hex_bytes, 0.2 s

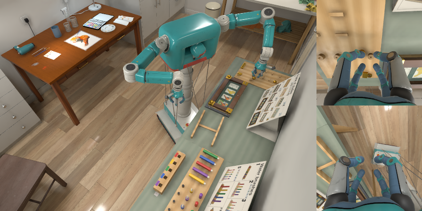R 81 1099 950, -1 100 0, 14 0 99, 36, tips 0 -25 123, 24 0 123, 0 25 123, -25 0 123. L 733 1165 1268, -1 100 0, 16 0 -99, 31, tips 0 22 123, 22 0 123, 0 -22 123, -22 0 123. Base. Camera 1246, -3 77 64, 100 4 0

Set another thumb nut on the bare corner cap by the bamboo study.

96C7747B78067FE3E1B5A8008008008008008008008008008008008009168568047FA8103ACC03800800800800800800800800800800800800800800800
